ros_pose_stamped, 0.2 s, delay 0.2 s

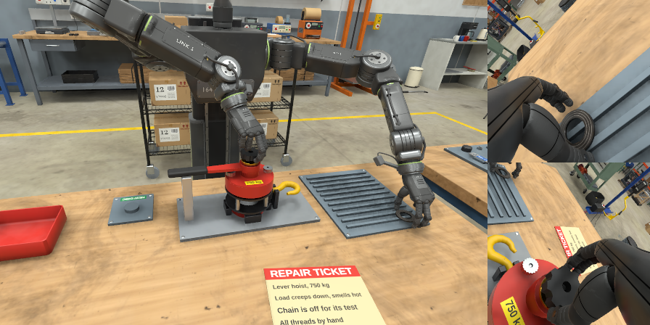R 463 -2 184, -2 0 -100, 89 46 -2, 45, tips 12 11 104, 20 69 105, 5 68 105, -8 34 49, -18 33 44. L 594 418 23, 0 0 -100, -100 -1 0, 62, tips 13 -2 104, 20 -76 106, 5 -77 105, -8 -34 55, -18 -33 50. Base. Camera 1068 -187 508, -84 24 -49, 25 97 4
right_pose: {position: {x: 0.4632, y: -0.0024, z: 0.1841}, orientation: {x: -0.519, y: -0.855, z: 0.006, w: 0.006}}
right_gripper: {position: 0.0453}
right_thumb: {thumb_x: 0.0120, thumb_y: 0.0106, thumb_z: 0.1044}
right_index: {index_x: 0.0203, index_y: 0.0687, index_z: 0.1055}
right_middle: {middle_x: 0.0053, middle_y: 0.0683, middle_z: 0.1053}
right_ring: {ring_x: -0.0081, ring_y: 0.0340, ring_z: 0.0493}
right_little: {little_x: -0.0177, little_y: 0.0335, little_z: 0.0440}
left_pose: {position: {x: 0.5939, y: 0.4183, z: 0.0234}, orientation: {x: -0.709, y: 0.705, z: 0.002, w: 0.000}}
left_gripper: {position: 0.0615}
left_thumb: {thumb_x: 0.0126, thumb_y: -0.0023, thumb_z: 0.1045}
left_index: {index_x: 0.0197, index_y: -0.0761, index_z: 0.1055}
left_middle: {middle_x: 0.0051, middle_y: -0.0767, middle_z: 0.1049}
left_ring: {ring_x: -0.0080, ring_y: -0.0336, ring_z: 0.0552}
left_little: {little_x: -0.0177, little_y: -0.0329, little_z: 0.0501}
base: {forward: 0.0000, left: 0.0000, turn_left: 0.000}

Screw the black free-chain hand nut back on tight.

right_pose: {position: {x: 0.4628, y: -0.0009, z: 0.1844}, orientation: {x: -0.875, y: -0.485, z: 0.001, w: -0.001}}
right_gripper: {position: 0.0305}
right_thumb: {thumb_x: 0.0142, thumb_y: 0.0318, thumb_z: 0.1005}
right_index: {index_x: 0.0183, index_y: 0.0567, index_z: 0.1035}
right_middle: {middle_x: 0.0050, middle_y: 0.0553, middle_z: 0.1030}
right_ring: {ring_x: -0.0081, ring_y: 0.0350, ring_z: 0.0473}
right_little: {little_x: -0.0174, little_y: 0.0337, little_z: 0.0435}
left_pose: {position: {x: 0.5934, y: 0.4186, z: 0.0236}, orientation: {x: -0.709, y: 0.705, z: 0.002, w: 0.001}}
left_gripper: {position: 0.0614}
left_thumb: {thumb_x: 0.0124, thumb_y: -0.0022, thumb_z: 0.1046}
left_index: {index_x: 0.0195, index_y: -0.0769, index_z: 0.1051}
left_middle: {middle_x: 0.0051, middle_y: -0.0765, middle_z: 0.1049}
left_ring: {ring_x: -0.0081, ring_y: -0.0336, ring_z: 0.0558}
left_little: {little_x: -0.0176, little_y: -0.0329, little_z: 0.0502}
